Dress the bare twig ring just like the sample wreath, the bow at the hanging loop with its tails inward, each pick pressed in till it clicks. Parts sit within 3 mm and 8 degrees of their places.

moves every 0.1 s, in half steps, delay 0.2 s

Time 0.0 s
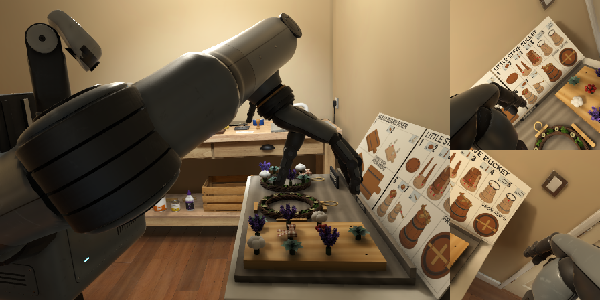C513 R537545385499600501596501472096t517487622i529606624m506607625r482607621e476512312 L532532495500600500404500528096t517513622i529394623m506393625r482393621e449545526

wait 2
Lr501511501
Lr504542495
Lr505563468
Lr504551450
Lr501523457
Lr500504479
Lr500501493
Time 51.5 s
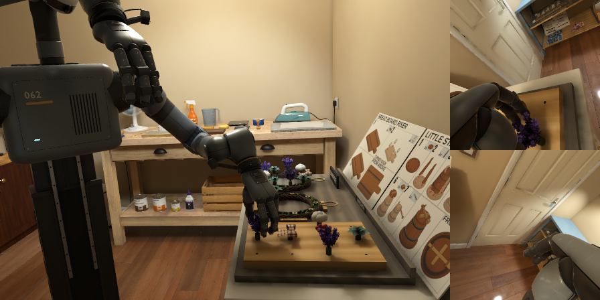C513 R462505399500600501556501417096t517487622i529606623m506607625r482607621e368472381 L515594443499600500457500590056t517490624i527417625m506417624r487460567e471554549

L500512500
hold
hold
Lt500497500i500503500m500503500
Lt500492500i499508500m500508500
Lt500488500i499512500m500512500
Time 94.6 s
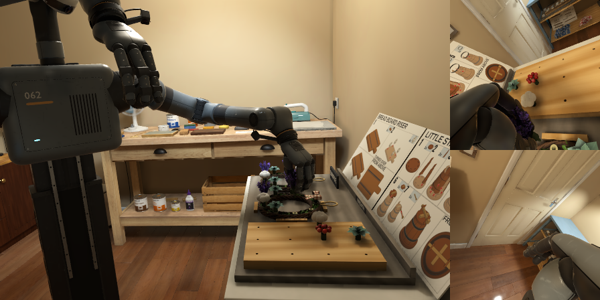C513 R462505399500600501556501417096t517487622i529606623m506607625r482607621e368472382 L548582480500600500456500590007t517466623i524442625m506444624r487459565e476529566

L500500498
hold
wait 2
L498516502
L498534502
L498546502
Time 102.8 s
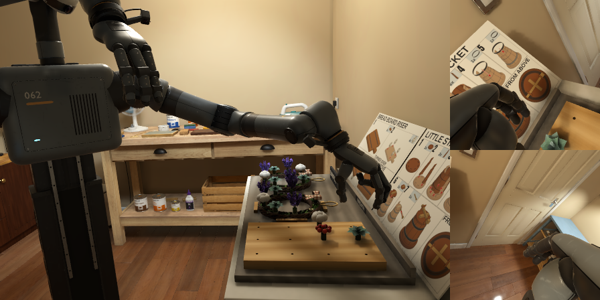C513 R462505399500600501556501417096t517487622i529606623m506607625r482607621e368472382 L576578435500600500417500556059t517491623i527415625m506415625r487460567e500534521

L500570500
L500568502
L500554502
L498538500
L498524500
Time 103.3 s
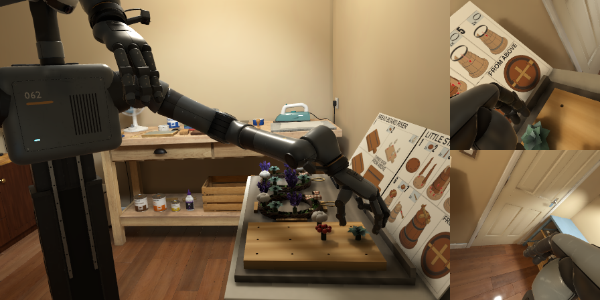C513 R462505399500600501556501417096t517487622i529606623m506607625r482607621e368472382 L575595434500600500417500556059t517491623i527415625m506415625r487460567e497540518

L500512500
hold
hold
Lt500496500i500501500m500503500
Lt500490500i499507500m500509500
Lt500487500i499511500m500512500
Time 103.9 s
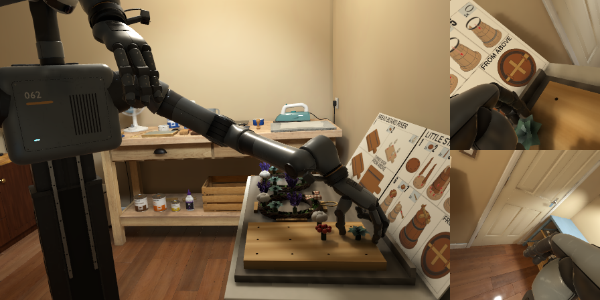C513 R462505399500600501556501417096t517487622i529606623m506607625r482607621e368472382 L575598434500600500417500556058t517491623i527415625m506416625r487460567e496541517

Lt500489500i499511500m500512500
Lt500490500i499512500
Lt500498500i499507500m500506500
Lt500499499i500504499m500502499r500500499
Lt502488497i499508497m500505497r500500497
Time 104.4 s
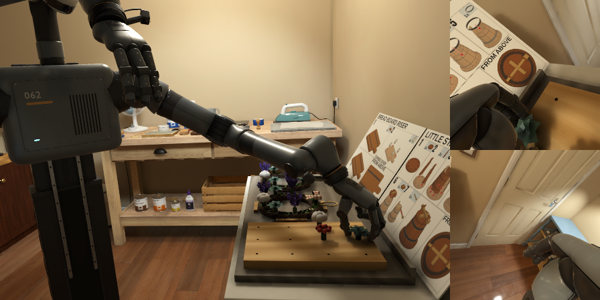C513 R462505399500600501556501417096t517487622i529606623m506607625r482607621e368472382 L575597434500600500417500556033t516479624i526427626m506432625r487460567e496541517

Lt503478494i499512497m500508496
Lt502477494i499512497m500509497r500500497
Lt501482495i499514497m500508498r500500497
Li499515496m500507498r500500497
Li499515497m500508498r500500497
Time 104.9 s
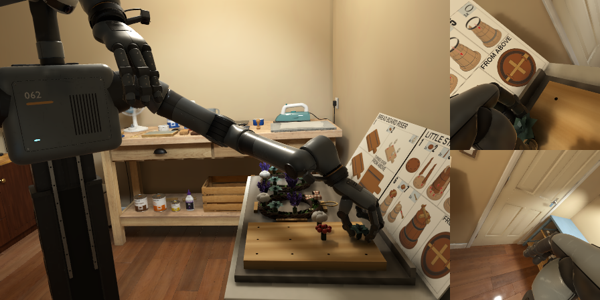C513 R462505399500600501556501417096t517487622i529606623m506607625r482607621e368472382 L575598434500600500417500556016t517467621i525432624m506438622r487460562e496541517

Lt502485496i499514497m500508498r500500497
hold
L500496502t502489498i499509498m500504499r500499497
L498482502t501495499i500506499m500501500
L498464502t501500501i500504500m500499501
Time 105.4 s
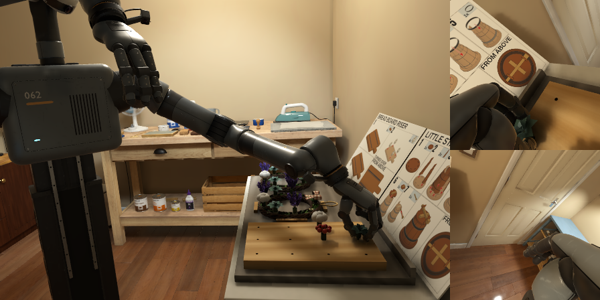C513 R462505399500600501556501417096t517487622i529606623m506607625r482607621e368472382 L575597434500600500417500556010t517465621i525436624m506441622r487459558e496541517

L498448508t500503501i500502500m500498501r500499499
L495440520t500504501i500501500m500498501r500498499
L486448551t500501501i500503500m500500501r500499501
L477466579t500501501m500500501r500500502
L473480599i500502500m500500501r500501504e479468601
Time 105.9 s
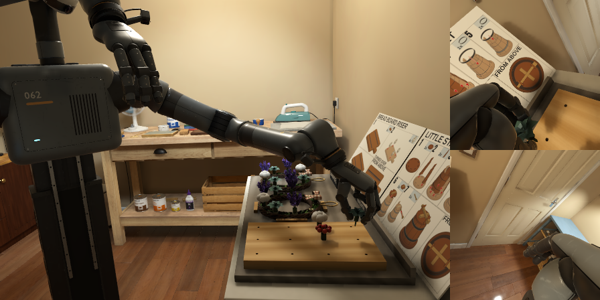C513 R462506399500600501556501417096t517487622i529606623m506607625r482607621e368472382 L573584442500600500417500556016t517470623i525436625m506440624r486457557e497537526

L470488605r500501504
L468494607t500499500i500501500m500499500
L470500605r500501503
L471504601t500499500
L473506593502500500500r500501502
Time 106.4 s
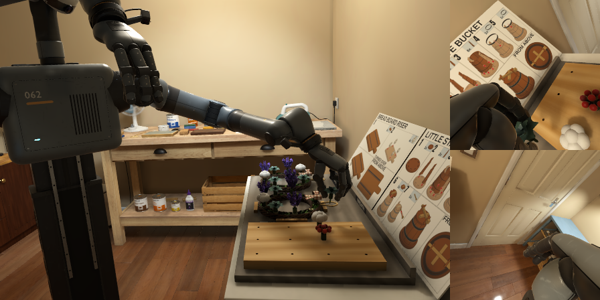C513 R462505399500600501556501417096t517487622i529606623m506607625r482607621e368472381 L566582468500600499417500555018t516472624i525436625m506439624r487459562e488529552

L481508575t500500499r500500502
L488510552
L493508526
Lt500499500
hold
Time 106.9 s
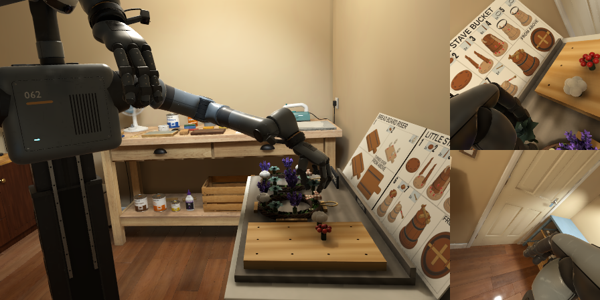C513 R462505399500600501556501417096t517487622i529606623m506607625r482607621e368472381 L561584485500600500417501555019t516473623i525436625m506439624r487459565e479527564

hold
L498516500
L498530502r500500501
L498540502
L500542500
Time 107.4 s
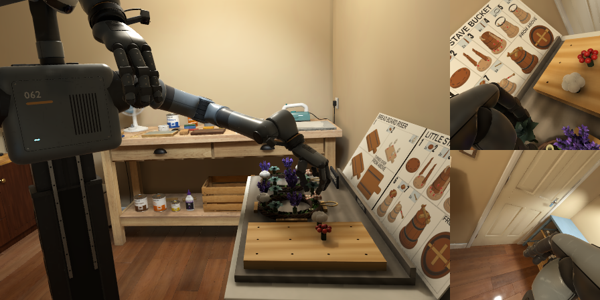C513 R462505399500600501556501417096t517487622i529606623m506607625r482607621e368472381 L561588485500600500417500555019t516473623i525436625m506439624r487459565e479528563

L500536500
L498526500
L498522502
L498518502
hold
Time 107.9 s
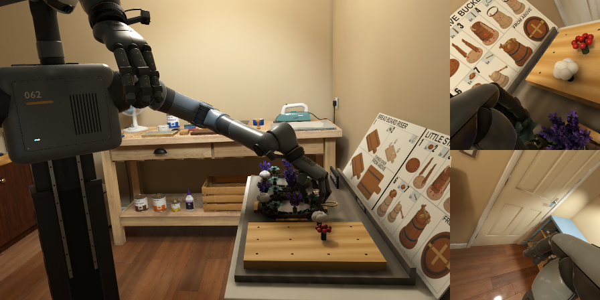C513 R462505399500600501556501417096t517487622i529606623m506607625r482607621e368472381 L561596485500600500417500555019t516473623i525436625m506439624r487459566e478532562

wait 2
Lt500499500i500501500
hold
Lt500501500i500499500
Lt500501500i500499500m500498500
Lt500502500i500498500m500497500
Lt500503500i500497500m500496500
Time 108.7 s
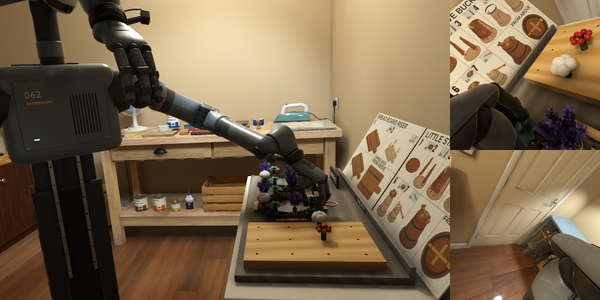C513 R462505399500600501556501417096t517487622i529606623m506607625r482607621e368472381 L561598485500600500417500555022t516474623i525434625m506438624r487459566e478533562

Lt500506500i501493499m500492500
Lt501511500i501488499m500487500r500500501
Lt501511500i501489500m500486501
Lt501506500
Lm500496500
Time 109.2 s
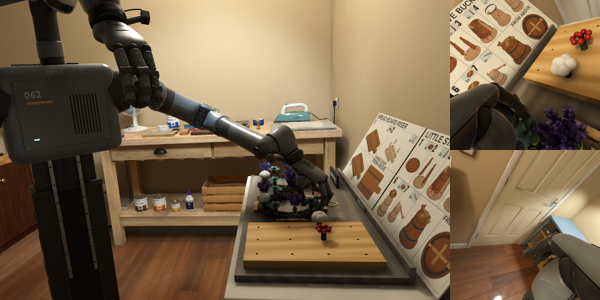C513 R462505399500600501556501417096t517487622i529606623m506607625r482607621e368472381 L561598485500600500417500555045t516485623i526423625m506424624r487459566e478533562

hold
L498498500t500501500i500499500m500499500
L494484502t500503500i500497500m500497500
L488468502m500497500e499476516
L490458500e502472514
L496458500t500496500i500503500m500503500
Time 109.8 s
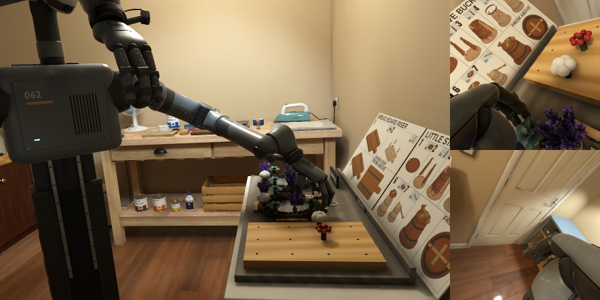C513 R462505399500600501556501417096t517487622i529606623m506607625r482607621e368472381 L560595485500600500417500555053t517488623i527419625m506418625r487459566e477531563

L500472500t500490500i499509500m500509500
L500488500t500487500i499512500m500512500
Lt500489500i499512500m500512500
Lt500490500i499509500m500511500
Lt500492500i499507500m500505500
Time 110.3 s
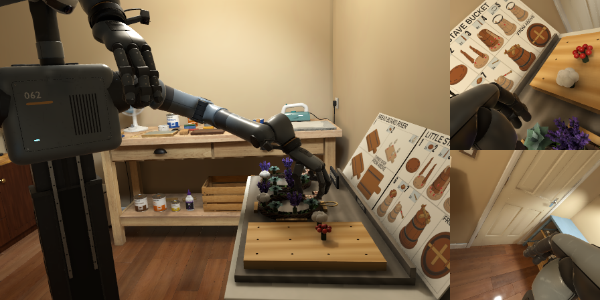C513 R462505399500600501556501417096t517487622i529606623m506607625r482607621e368472382 L559588486500600500417500555035t517479624i526428625m506427625r487459566e477528565

Lt500497500m500504500
Lt500497500
Lt501495499i500505499m500505499
Lt500499500i500503500m500501500
Lt500497499i500503499m500502499
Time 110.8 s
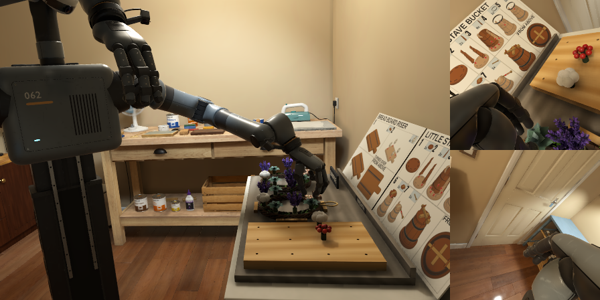C513 R462505399500600501556501417096t517487622i529606623m506607625r482607621e368472382 L559588486500600500417500555016t517470623i525437625m506437625r487459566e477528565

Lt501485495i499508497m500507497r500500498
L500502500t500498500i500504500m500503500r500501500
L500510500t500500501m500502501
L498518502t499504503i500501502m500501502
L498520504t500499501i500504500m500504501
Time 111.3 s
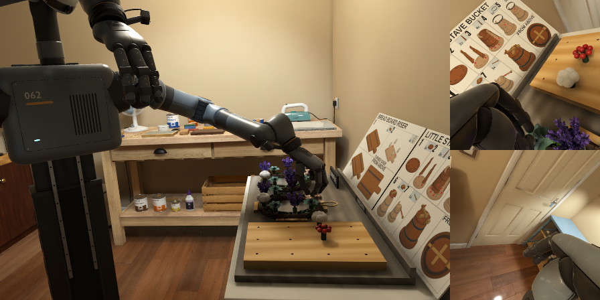C513 R462505399500600501556501417096t517487622i529606623m506607625r482607621e368472382 L559589486500600500417500555002t517462622i524444624m506442623r487460566e477528565

L496524506t500497500i500505500m500505500
L494532508t500495500m500505500
L492536510t500496500i500502500m500504500
Lt500498499i500502499m500501499
Lt500495498i500504499m500501499r500499499
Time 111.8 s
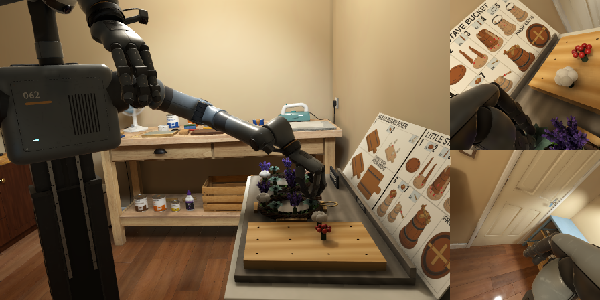C513 R461505399500600501555501417096t517487622i529606623m506607625r482607621e368472381 L559590485502600499417503556000t517462624i524448625m506448624r487460566e477529564

Li500505498r500499498
L494534510504500506500
hold
Lr500500499
L496528508
L500510504
L502486498504496504500t501497499i500501500m500499500
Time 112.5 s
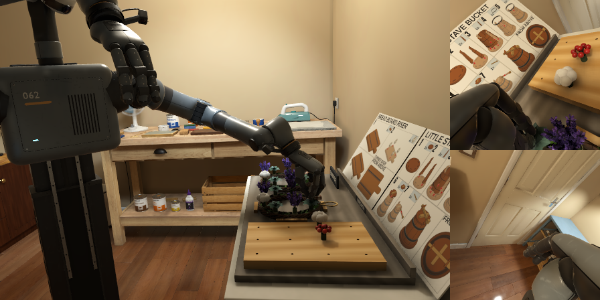C513 R461505399500600501556501417096t517487622i529606623m506607625r482607621e368472381 L559590485502600498417502556000t516460623i524449624m506449623r487459564e477529565

L502456492502486502500t501508501i501490502m500489502r500500501
L499432484500478500500t500522501i502480502m500479502r500500502
L493434472500470500500t500528501i503472500m500477501r500501503
L493450460500466500500m500479500
L496468450500464500500i501487498m500487499r500500501
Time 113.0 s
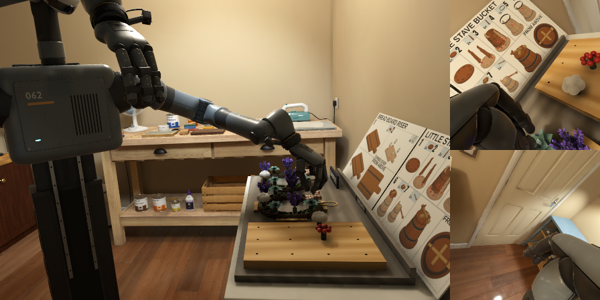C513 R462505399500600501556501417096t517487622i529606623m506607625r482607621e368472382 L559581483500600500411500545022t517473624i525435626m506434625r487459565e479528563

L500484444500464500500
L498494442500464500500i500498500
L496498442500464500500
L494502438500466500500
L494504440500468500500
